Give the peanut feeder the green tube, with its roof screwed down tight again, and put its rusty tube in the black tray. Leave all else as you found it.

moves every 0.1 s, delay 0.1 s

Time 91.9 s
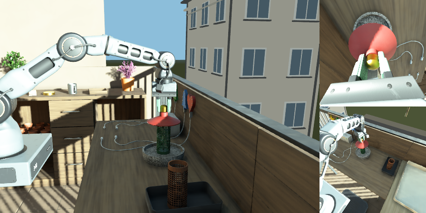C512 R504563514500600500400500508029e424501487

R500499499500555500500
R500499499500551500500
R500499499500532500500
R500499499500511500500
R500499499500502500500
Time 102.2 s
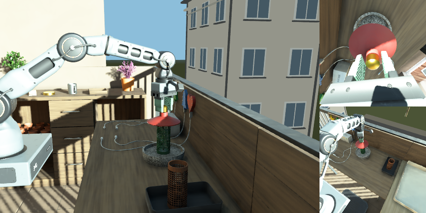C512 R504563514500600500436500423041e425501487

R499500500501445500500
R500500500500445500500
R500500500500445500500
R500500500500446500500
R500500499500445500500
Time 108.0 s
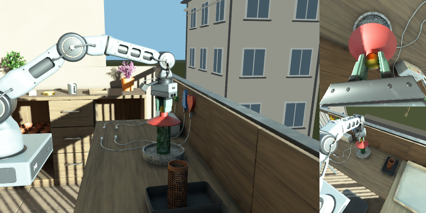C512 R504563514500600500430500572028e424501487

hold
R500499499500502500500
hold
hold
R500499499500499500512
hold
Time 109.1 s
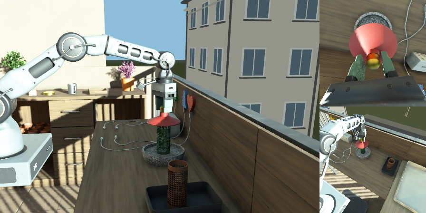C512 R504563513500600500444500583040e424501486

R500501501500468500500
R500500500500455500500
R500500500500449500500
R500500500500448500500
R500500500500448500500
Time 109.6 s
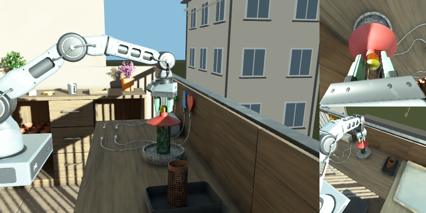C512 R504563514500600500403500524040e424501487

R500500500500448500500
R500500500500448500500
R500500500500448500500
R500500500500448501500
R500500500500448501500
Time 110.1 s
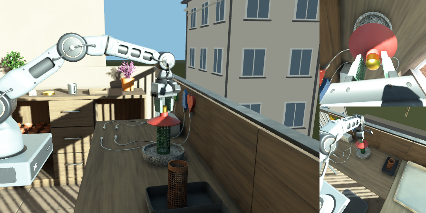C512 R504563514500600500426500432040e424501487

R500500500500448500500
R500500499500448500500
R500500500500448500500
R500500500501448500500
R499500500501448500500
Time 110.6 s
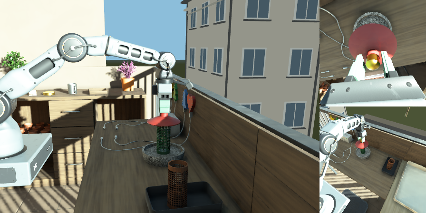C512 R504563514500600500515500401040e425501487

R500500499500448500500
R500500500500448500500
R500500500500448500500
R500500500500448500500
R500500500500448500500
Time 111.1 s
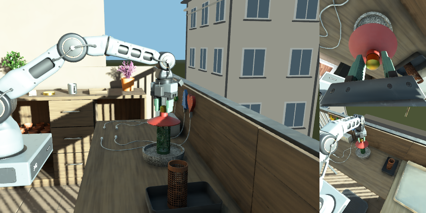C512 R504563514500600500591500458040e425501487

R500500500500448500500
R500500500501448500500
R500500500501448500500
R500500500500448499500
R500499500500448499500
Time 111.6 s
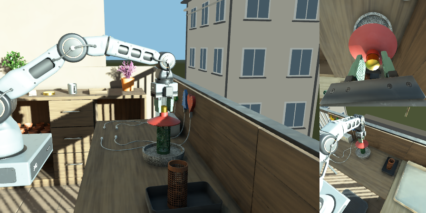C512 R504563514500600500586500552040e425501487

R500499500500452500500
R500500500500470500500
R500500500500489500500
hold
hold
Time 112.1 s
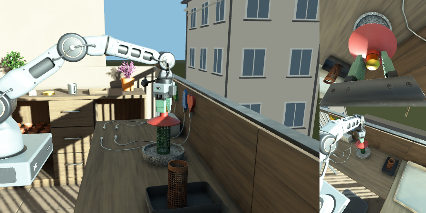C512 R504563514500600500544500590040e424501487

R500500500500501500460
hold
R500500500500500500500
hold
hold
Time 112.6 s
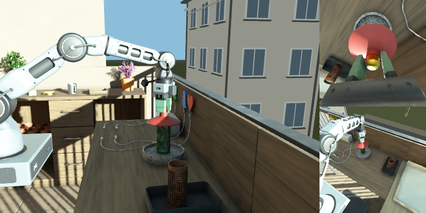C512 R504563514500600500545500589033e424501487

hold
hold
R500502500
R500503500500504500500
R500503500500522500500
R500503500500542500500
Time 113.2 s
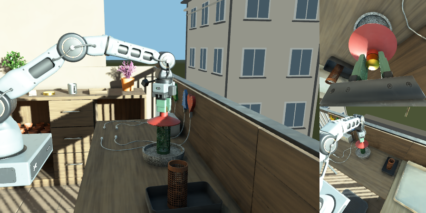C512 R504563514500600500550500586029e425501487

R500503500500551500500
R500503500500553500500
R500503500500553500500
R500503500500554500500
R500503500500554500500
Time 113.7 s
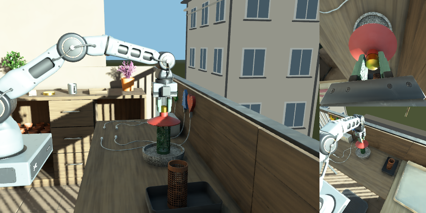C512 R504563514500600500600500510029e425501487

R500503500500554500500
R500503500500554500500
R500503500500554500500
R500503500500553501500
R500503500500554501500
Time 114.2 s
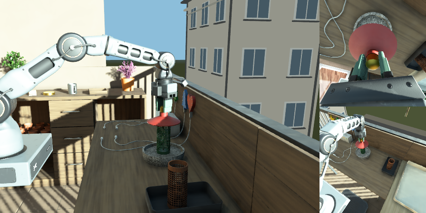C512 R504563514500600500562500422029e424501487

R500503500500553501500
R500503500500553501500
R500503500500554501500
R500503500500554501500
R500503500500554501500
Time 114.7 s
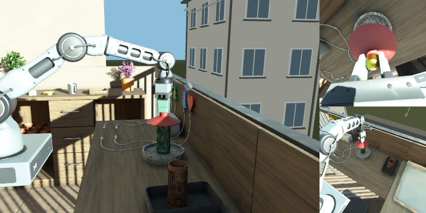C512 R504563514501600500468500405029e424501487

R500503500500553501500
R500503500500554501500
R500503500500554501500
R500503500500553501500
R500503500500552501500
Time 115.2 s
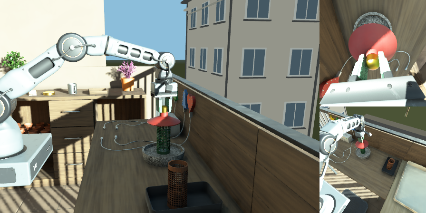C512 R504563514500600500403500475029e424501487

R500503500500548501500
R500503500500541501500
R500503500500532500500
R500502500500525500500
R500502500500515500500
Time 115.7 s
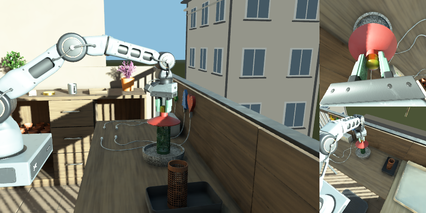C512 R504563514500600500411500545029e424501487

R500502500
hold
R500502500500502501500
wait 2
R500502500500501500540
R500502500500501500540
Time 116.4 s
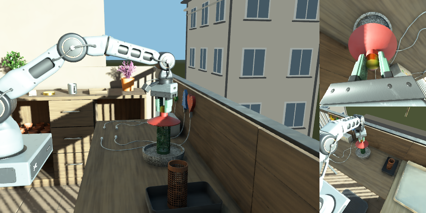C512 R504564514500600500415500552029e425501487

R500502500500501500540
R500502500500501500538
hold
hold
hold
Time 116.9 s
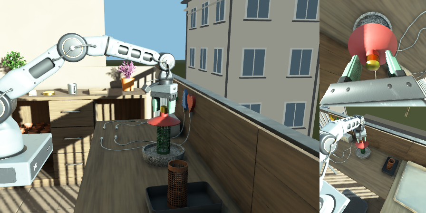C512 R504564514500600500415500553063e425501487

hold
R500498500
R500488500
R499477499
R497469499501497496500
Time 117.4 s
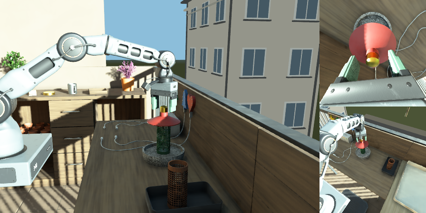C512 R504561514500600500415500553070e424501487

R493466498503493491500
R484470495503491488500
R477476492503491488500
R472483491502491488500
R469488490502491487500
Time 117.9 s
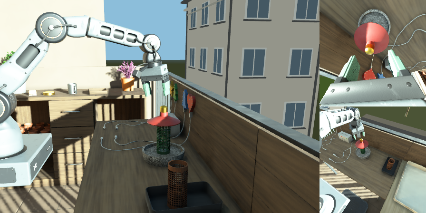C512 R497545511518598506410514541070e410485482

R470492490502491488500
R475496491501493491500
R486500495
R495501499500499499500
hold
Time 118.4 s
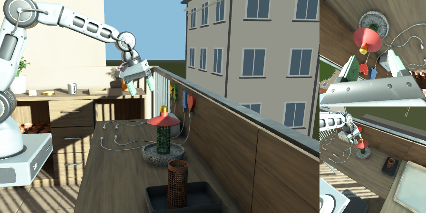C512 R485542507533594511409528531070e390474476

R500500500
hold
hold
hold
hold
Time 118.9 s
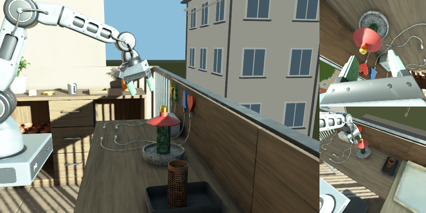C512 R485543507533594511409528531070e390473476

hold
hold
hold
hold
hold
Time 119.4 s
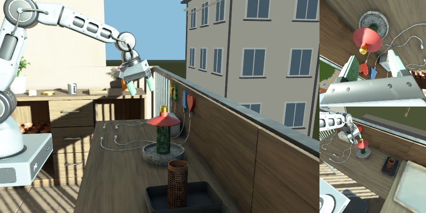C512 R485543507533594511409528531070e390473476

done
